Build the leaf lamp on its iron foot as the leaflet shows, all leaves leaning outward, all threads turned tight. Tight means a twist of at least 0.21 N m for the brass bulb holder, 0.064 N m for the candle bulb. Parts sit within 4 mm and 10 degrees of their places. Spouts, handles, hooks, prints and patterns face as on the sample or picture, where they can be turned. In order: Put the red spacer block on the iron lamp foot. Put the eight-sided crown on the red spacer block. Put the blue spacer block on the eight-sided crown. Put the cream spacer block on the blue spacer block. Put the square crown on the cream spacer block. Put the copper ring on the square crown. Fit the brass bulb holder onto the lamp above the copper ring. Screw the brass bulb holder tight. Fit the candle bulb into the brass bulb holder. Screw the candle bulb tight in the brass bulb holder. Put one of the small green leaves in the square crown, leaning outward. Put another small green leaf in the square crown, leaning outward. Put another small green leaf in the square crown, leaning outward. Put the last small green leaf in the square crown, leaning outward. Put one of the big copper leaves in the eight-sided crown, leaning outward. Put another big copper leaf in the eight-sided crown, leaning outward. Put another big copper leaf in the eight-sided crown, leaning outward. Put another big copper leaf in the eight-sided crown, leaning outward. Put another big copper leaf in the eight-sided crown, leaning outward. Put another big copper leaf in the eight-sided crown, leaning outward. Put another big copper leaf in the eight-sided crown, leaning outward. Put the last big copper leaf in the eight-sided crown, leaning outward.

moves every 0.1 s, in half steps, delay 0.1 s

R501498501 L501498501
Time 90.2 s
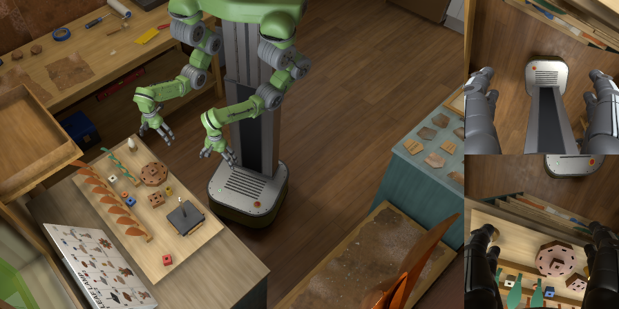C553 R391850544500600500590500457126t518426647i518574647m482574647r482426647e434815601 L462850508500600500410500543126t518574647i518426647m482426647r482574647e519807556

R492500503503500506500t500506500i500494500m500494500r500506500 L511498486501496499500
R477506506509502517500t500512500i500489500m500489500r500511500 L525496460501488499500e490500484
R465508504511504525500t500511500i500489500m500489500r500511500e499506496 L545500435503482497500e490502476
R456506502513504532500t500509499i500489499m500489499r500511499e500498497 L562506418504480496500e491502469
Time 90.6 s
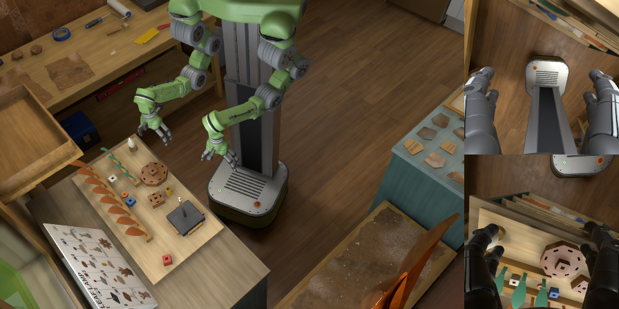C553 R388851545493600504590508456115t518435647i518565647m482565647r482435647e434815601 L465850503501600501408500538126t518574647i518426647m482426647r482574647e518807555

R452500497512504537500t500506500i500489500m500489500r500511500 L576512415504480496500
R452496495509504540500t500505500i500489500m500489500r500511500 L583516416503480494500
R453490490506502540500t500506500i500488500m500488500r500512500 L590514423501480496500
R453486485503500540500t500507500i500489500m500489500r500511500 L596510429501478496500
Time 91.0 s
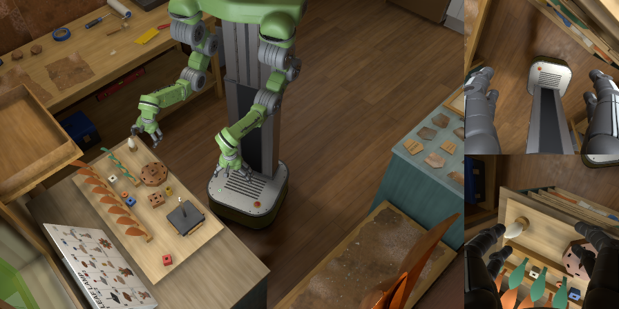C553 R377851544469594512583533455093t518443647i518552647m482552647r482448647e434816599 L480852486503600505403502525126t518574647i518426647m482426647r482574647e517807548

R455482480502498538500t500508500i500489500m500489500r500511500 L600506439501480496500
R460480475500498540500t500508500i500488500m500488500r500512500 L606504447501480496500
R464474468497496540500t500508500i500488500m500488500r500512500 L610504457500482497500
R467470462495494540500t500509500i500495500m500495500r500505500 L612502464500482497500
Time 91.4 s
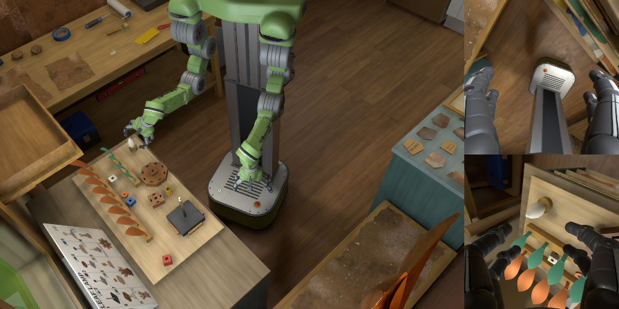C553 R367847539444582513571555456070t518453647i518539647m482539647r482461647e433820597 L501854474504600508401503510126t518574647i518426647m482426647r482574647e520805542

R470466459492492537500t500509500i500495500m500495500r500505500 L614500473500482497500
R474464455489490537500t500511500i500496500m500496500r500504500 L617496481497480497500
R481462448487488535500t500503500i500493499m500493499r500507499 L617494492494480497500
R487462445487488535500t500514497i500476493m500476493r500524493 L617492504494482497500
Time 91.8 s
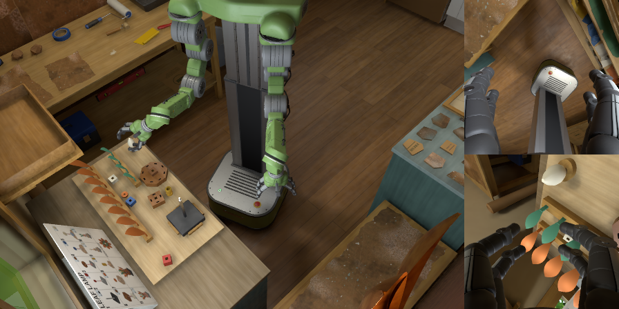C553 R360840529424565504557569456052t518465647i518532647m482532647r482468647e433823595 L525854468504600508400504497126t518574647i518426647m482426647r482574647e525805539

R494460443486486534500t500504500i500500499m500500499r500501500 L617490512493482496500
R501460439485484533500t500512498i500490498m500490498r500510498 L616488519492482497500
R507458436483482531500t500497501i500512503m500512503r500488503 L612486529490482496500
R512458433482480530500 L610482536489482494500
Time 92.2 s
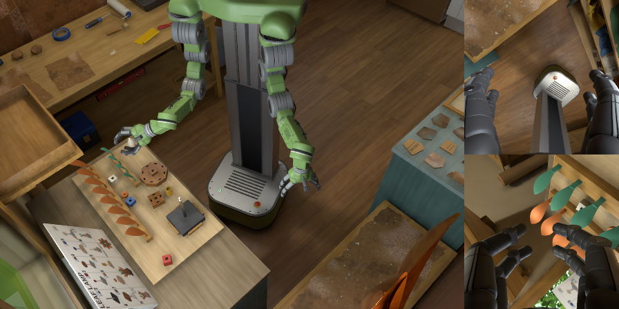C553 R359831516412546491545577454031t518474645i518521644m482521644r482479645e434825593 L549852470504600503401504484126t518574647i518426647m482426647r482574647e530805542

R519458432482476527500 L608480545487482493500
R525460432482476524500 L604480552486480494500
R532460431480474523500 L596480559486480494500
R539462432480472523500 L591480562484482493500
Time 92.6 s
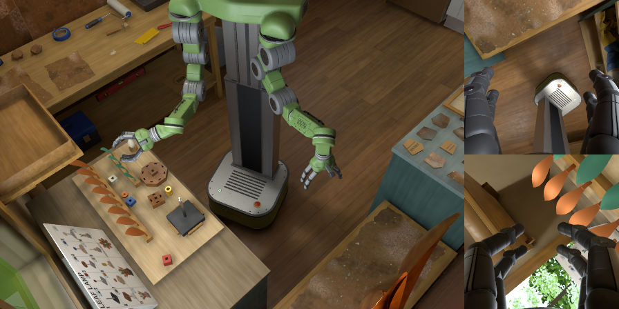C553 R363822501408527472537579451045t518469646i518530646m482530646r482470647e434827592 L571848479507600494405505470126t518574647i518426647m482426647r482574647e533806548

R546462430482472521500 L575484558484484493500
R552466430482470518500 L551490548487486493500
R559470432482468516500 L527494532491490494500
R565470435483468514500 L510496516
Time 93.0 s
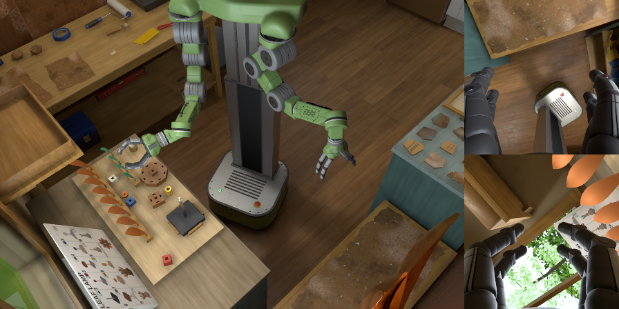C553 R373815486413509452536577448046t518469646i518531646m482531646r482469647e435828590 L584846489512598485409505459126t518574647i518426647m482426647r482574647e531808555

R568472440485468513500
R569476444486468511500
R551484463489476509500
R524492484
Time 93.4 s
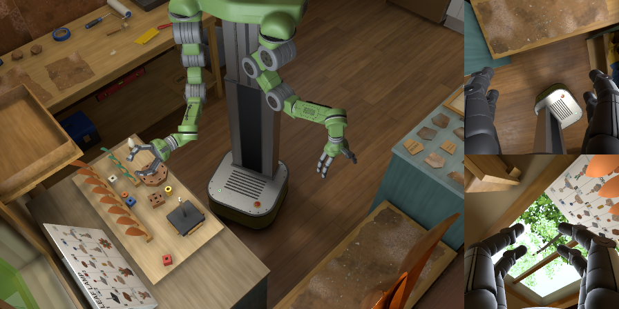C553 R388809472425496434541575448046t518469646i518531646m482531646r482469647e437829589 L585846490513598484409505458126t518574647i518426647m482426647r482574647e531808557

hold
hold
hold
hold
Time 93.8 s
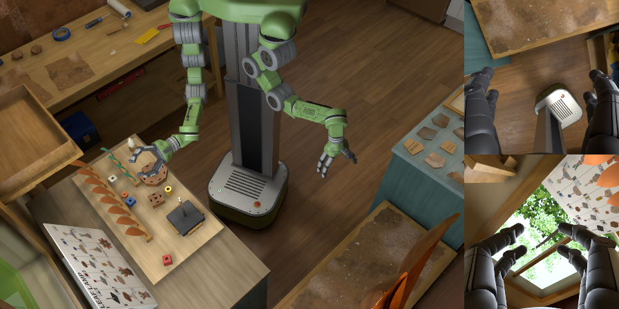C553 R389809471427494432542575448046t518469646i518531646m482531646r482469647e437829589 L585845490513598484409505458126t518574647i518426647m482426647r482574647e531808557

hold
R497498506 L500498503
hold
hold
hold
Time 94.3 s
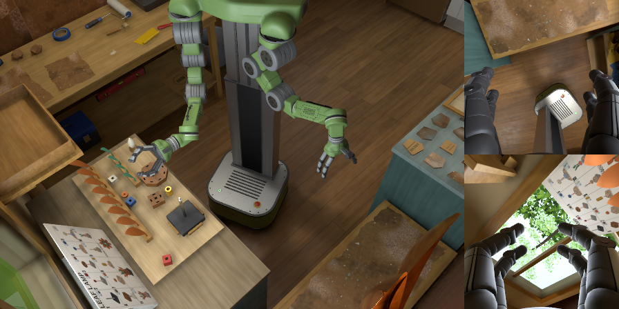C553 R389808472427494432542575448046t518469646i518531646m482531646r482469647e437829589 L585845490513598484409505458126t518574647i518426647m482426647r482574647e531808557

R500498503
R501496501
R507488496501496507500
R517478486503492517500
R530462473504488527500
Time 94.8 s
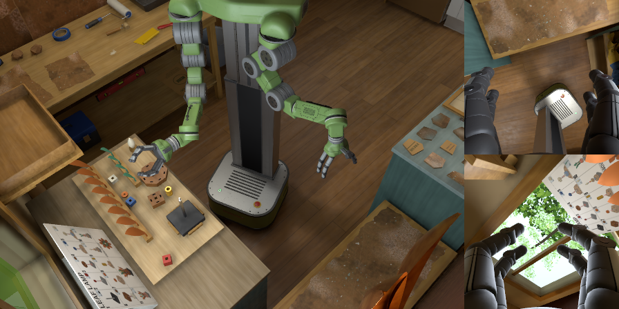C553 R390807470428492431540576450046t518469646i518531646m482531646r482469647e437829589 L585845490513598484409505459126t518574647i518426647m482426647r482574647e531808557

R546448462506484537500
R566438450507480549500
R586434442510476561500e506488475
R607430434513472569500e506484472
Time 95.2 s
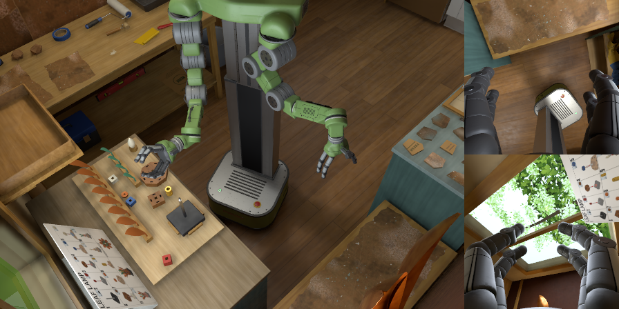C553 R401796461441477423521588457046t518469646i518531646m482531646r482469647e437829585 L585845490513598484409505459126t518574647i518426647m482426647r482574647e531808557

R630434431513470578500
R651446433515466588500
R671462435516464595500
R681484443519464600500
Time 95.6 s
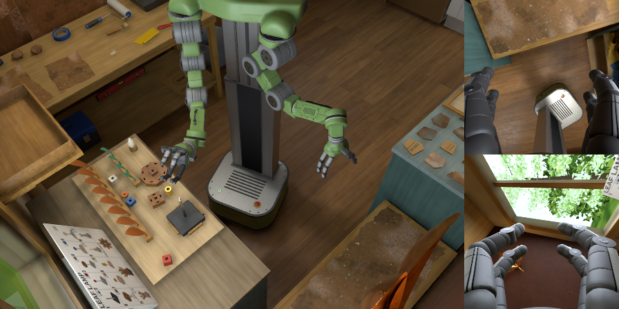C553 R430784446477462411477592467046t518469646i518531646m482531646r482469647e439826578 L585846490513598484409505459126t518574647i518426647m482426647r482574647e530808557

R688506452519464606500 L499498504
R685534464520462610500
R674560475522462612500e517464463
R650580488522462612500
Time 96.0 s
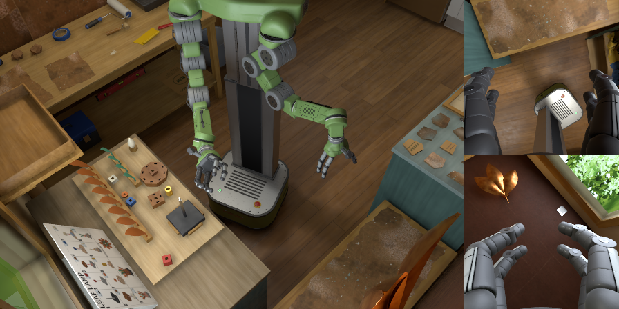C553 R469787436525475406427559465046t518469646i518531646m482531646r482469647e442819571 L585846490513598484409505458126t518574647i518426647m482426647r482574647e530808557

R624598499522464612500
R596604511523466610500
R565608519523468607500
R535602527523470599500
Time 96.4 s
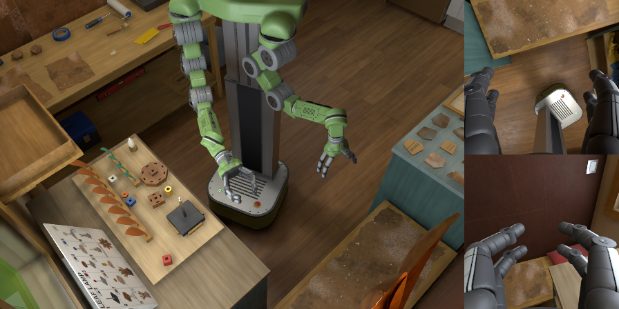C553 R494809436549520415413500450046t518469646i518531646m482531646r482469647e446813564 L585845490513598484409505458126t518574647i518426647m482426647r482574647e530808557

R509590531522472592500
R489574534522474586500
R473560533522478578500
R468546530520482568500
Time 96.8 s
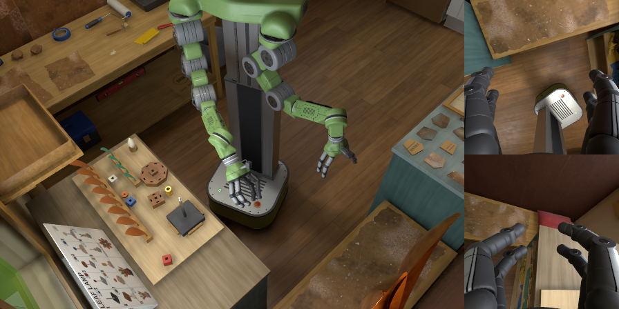C553 R495828442538560430439459432046t518469646i518531646m482531646r482469647e450807560 L585845490513598484409505458126t518574647i518426647m482426647r482574647e530808557

R465532527517486556500
R466520526516488547500
R470512521512492537500
R479504516507496524500
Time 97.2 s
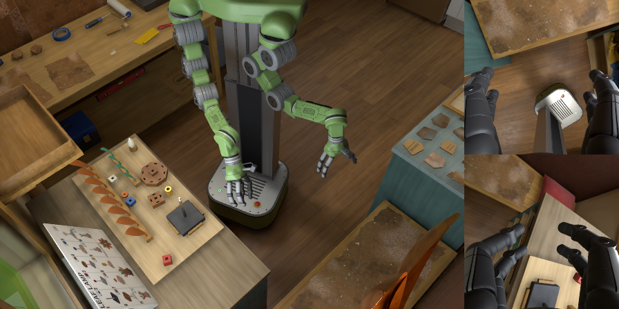C553 R487835447517578440464449422046t518469646i518531646m482531646r482469647e453803557 L585846490513598484409505459126t518574647i518426647m482426647r482574647e530808557

R487502510504498513500
Re503478497
Re500480500 Le501502499
R500498503500500500500
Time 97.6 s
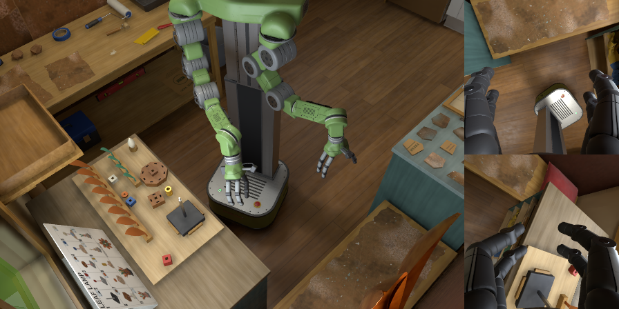C553 R485836449511581443470448420046t518469646i518531646m482531646r482469647e453801556 L585846490513598484409505458126t518574647i518426647m482426647r482574647e530808557

hold
R500498503 L500496503
R499486501e501488499 L500484503e501490499
R497470503e501470499 L500470503e500474500
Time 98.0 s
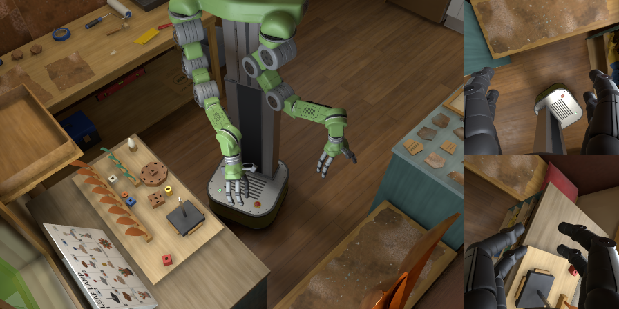C553 R485835449511581443470448420046t518469646i518531646m482531646r482469647e453799557 L585845490513598484409505459126t518574647i518426647m482426647r482574647e530808557

R499456504e501458499 L500458503e500460500
R499460504e501460499 L500460503e500460500
R499472504e501474499 L499472504e500476500
Le501492499
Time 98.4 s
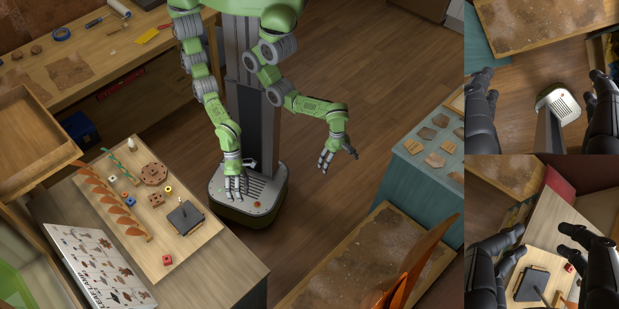C553 R485828449511581443470448420046t518469646i518531646m482531646r482469647e453792557 L585838490513598484409505458126t518574647i518426647m482426647r482574647e530801557

L499498501
hold
hold
R500498503
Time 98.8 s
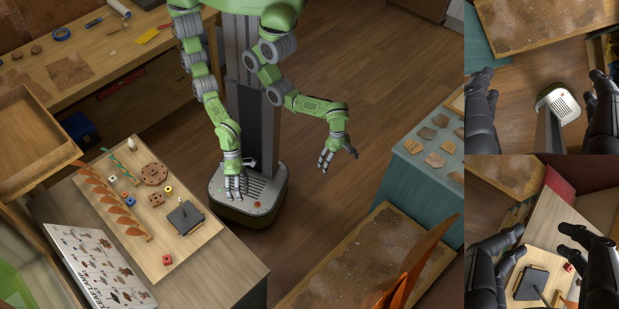C553 R485827449511581443470448420046t518469646i518531646m482531646r482469647e453791557 L585837490513598484409505459126t518574647i518426647m482426647r482574647e531800557

B501501498
B506505489
B513512476
B520518462
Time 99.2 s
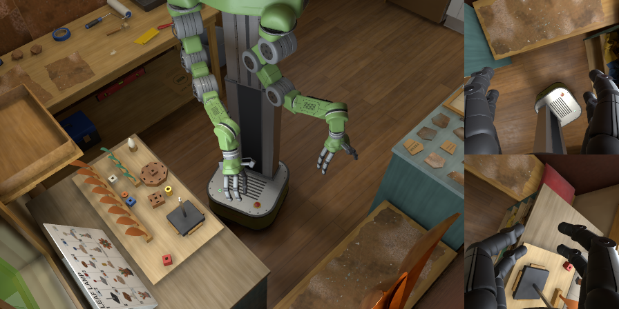C553 R483827448510581442468448421046t518469646i518531646m482531646r482469647e453791556 L584837488513598484408505460126t518574647i518426647m482426647r482574647e530800555

B527524450
B533528439
B538532431
B542534425
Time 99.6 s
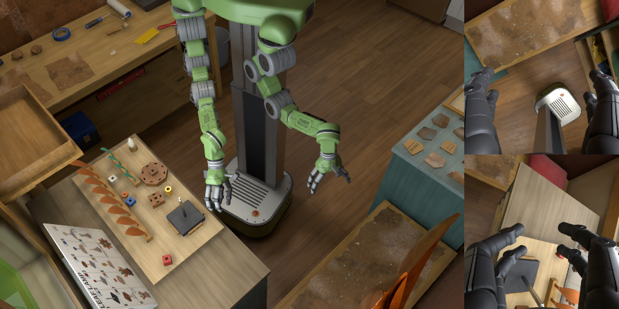C553 R464827435502581441457448427046t518469646i518531646m482531646r482469647e451791548 L570837460510598482403505474126t518574647i518426647m482426647r482574647e527801537

R494498503500500500500 B544536421
R496498504 B544536419
B543536420
B541534425
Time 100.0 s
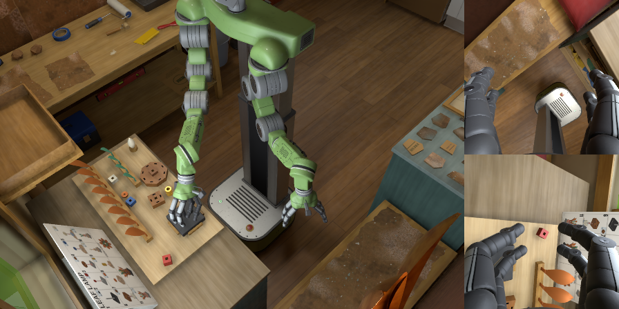C553 R431827423488581443441448438046t518469646i518531646m482531646r482469647e445791536 L540837422506598481400505497126t518574647i518426647m482426647r482574647e517800508

B538531432
B533527440
B527523450
B519518462
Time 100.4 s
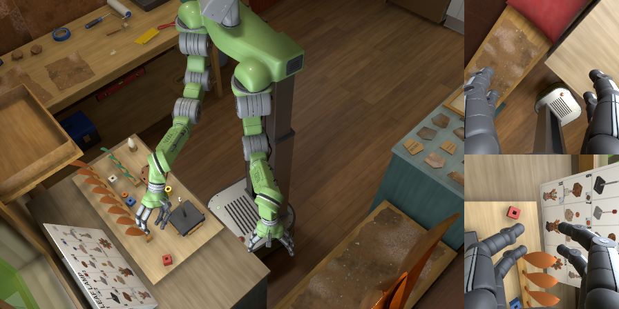C553 R403828417478581446431448450046t518469646i518531646m482531646r482469647e437791527 L509838397502598480401506515126t518574647i518426647m482426647r482574647e502800485

B512511476
hold
hold
hold
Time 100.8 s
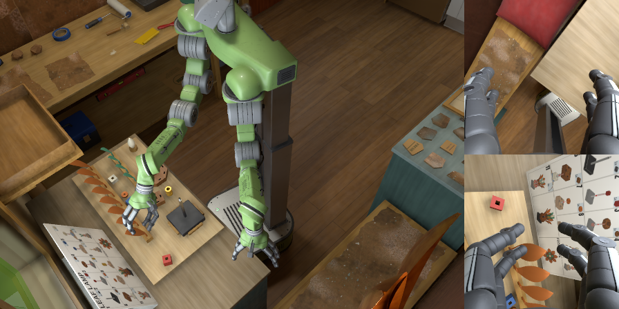C553 R394827418475581447428448454046t518469646i518531646m482531646r482469647e433791524 L499837391501598480402506521126t518574647i518426647m482426647r482574647e495800477

hold
hold
hold
hold
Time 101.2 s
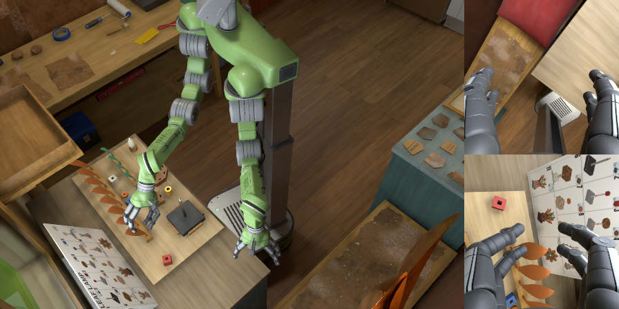C553 R394827418475581447428448454046t518469646i518531646m482531646r482469647e433791523 L500837392501598480402505521126t518574647i518426647m482426647r482574647e495800477

R500498503
hold
hold
hold
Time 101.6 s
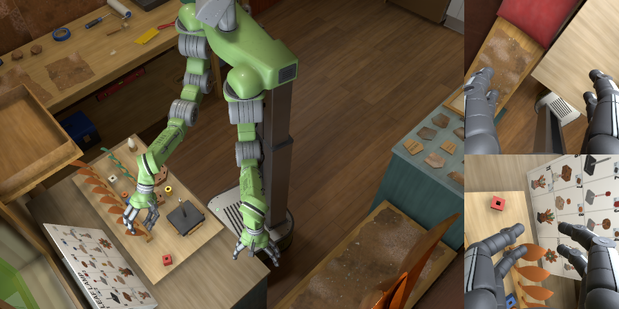C553 R394827418475581447428448454046t518469646i518531646m482531646r482469647e433791523 L499837391501598480402505521126t518574647i518426647m482426647r482574647e495800477

R516508501500500497500
R530522498499502493500
R535536498494506483500
R531542497491508475500
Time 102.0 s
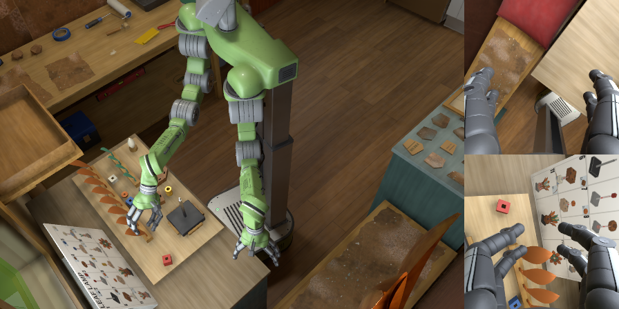C553 R398830418477582447426450455046t518469646i518531646m482531646r482469647e434791524 L499837391501598480402505521126t518574647i518426647m482426647r482574647e495800477

R527546496491510469500
R525546491491510466500
R524548487493510465500
R523554483494510466500
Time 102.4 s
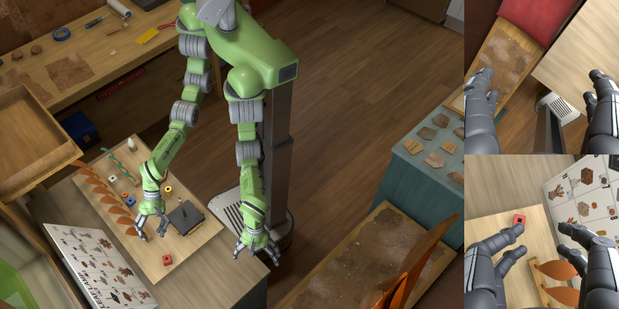C553 R404840416491582443413466463046t518469646i518531646m482531646r482469647e434794524 L499837391501598480402505521126t518574647i518426647m482426647r482574647e495800477

R523558477496510465500
R524562473496510465500
R522564469497508469500
R521568465498508473500
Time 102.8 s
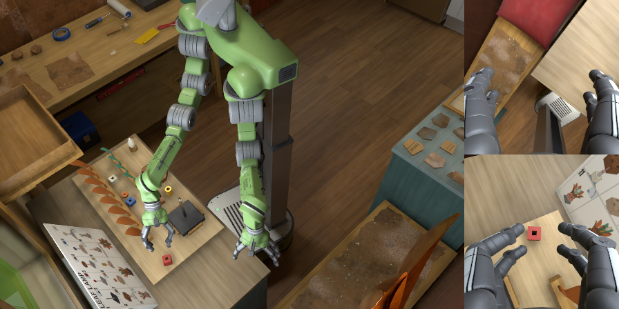C553 R409852410507581442405487471046t518469646i518531646m482531646r482469647e431794520 L499837391501598480402505521126t518574647i518426647m482426647r482574647e495800477

R515556467498506479500
R511540474499504487500
R506520489
R504506499499500499500
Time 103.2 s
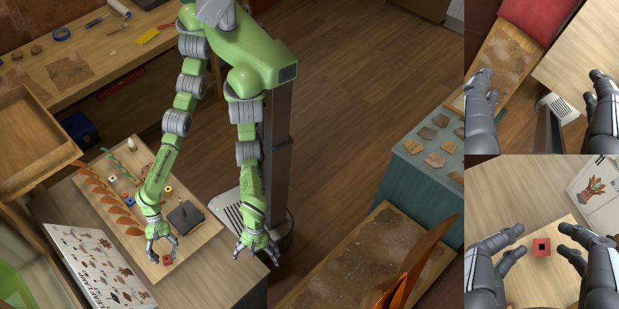C553 R412863403515579441403500475046t518469646i518531646m482531646r482469647e427791511 L499837391501598480402505521126t518574647i518426647m482426647r482574647e495800477

hold
hold
R500496503
hold
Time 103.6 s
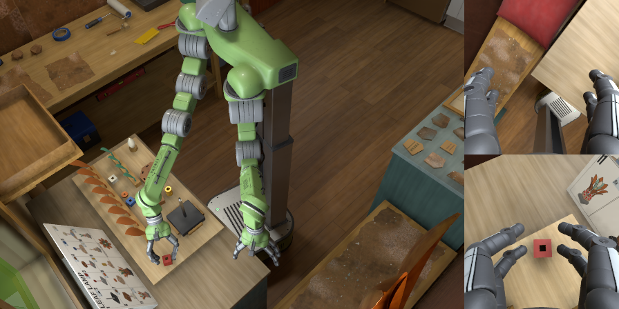C553 R412864403516579441403500474046t518469646i518531646m482531646r482469647e427791510 L499837391501598480402505521126t518574647i518426647m482426647r482574647e495800477

R500496500
hold
R501496501
hold
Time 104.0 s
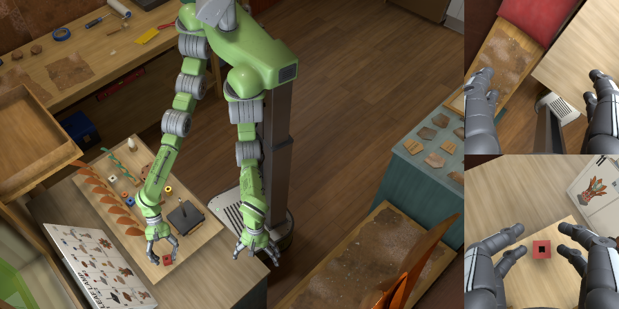C553 R412863403516579441403500474046t518469646i518531646m482531646r482469647e427791510 L499837391501598480402505521126t518574647i518426647m482426647r482574647e495800477

hold
R501514504
R500530503
R501536501
R501526501
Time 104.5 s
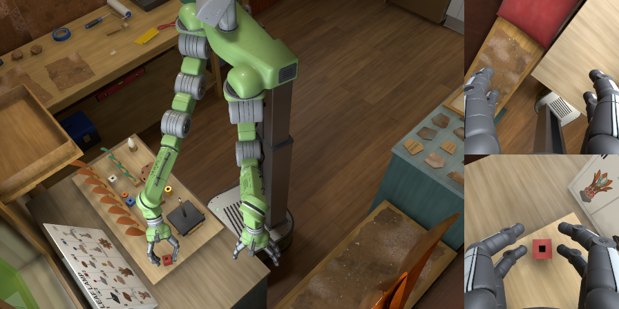C553 R412867403516579441403500474046t518469646i518531646m482531646r482469647e427791509 L499837391501598480402505521126t518574647i518426647m482426647r482574647e495800477

hold
R501502504
hold
Rt500502500i500498500m500498500r500503500
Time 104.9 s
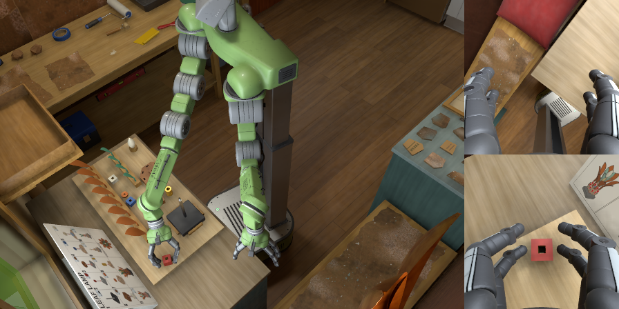C553 R412870403516579441403500474046t518469646i518531646m482531646r482469647e426790507 L499837391501598480402505521126t518574647i518426647m482426647r482574647e495800477

Rt500508500i500492500m500492500r500508500
Rt500503500i500499500m500499500r500502500
Rt500506499i500490498m500490498r500510498
Rt500501500i500498500m500498500r500502500
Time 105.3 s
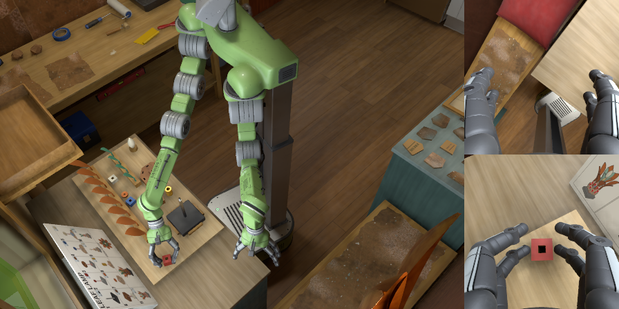C553 R412870403516579441403500474037t518474646i518527646m482527646r482474647e426790507 L499837391501598480402505521126t518574647i518426647m482426647r482574647e495800477

Rt500504500i500496500m500496500r500504500
Rt500503501i500497501m500502501r500498501
Rt500504500
Rt500506498i500489497m500488497r500512497
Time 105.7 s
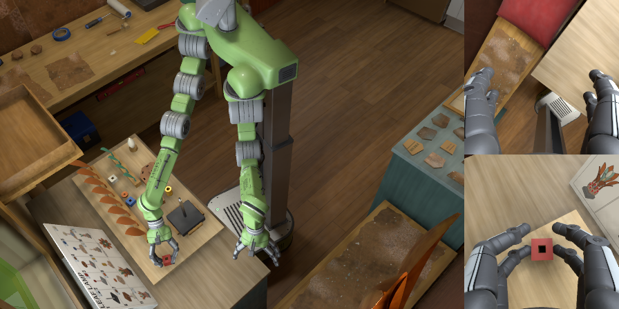C553 R412870403516579441403500474028t518478647i518522646m482524646r482476647e426790507 L499837391501598480402505521126t518574647i518426647m482426647r482574647e495800477

Rt500516494i500477491m500474491r500527490
Rt500521491i500470485m500466485r500534484
Rt500514494i500481491m500471487r500530487
R500494503t500488505i500517507m500498501r500501501
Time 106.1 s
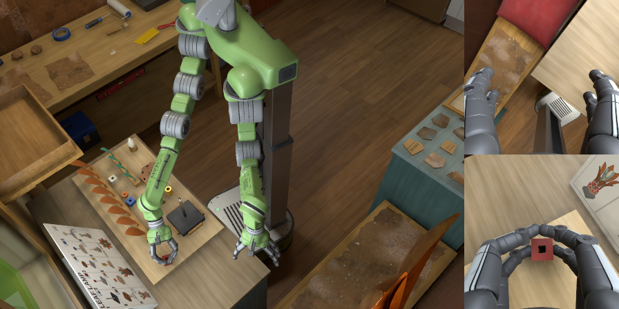C553 R412870403516579441403500474000t518492642i518503639m482521646r482479646e426790507 L499837391501598480402505521126t518574647i518426647m482426647r482574647e495800477

R501478504
R501454507i500516506
R503426511
R506404517500498500500t500499500m500496499r500504499
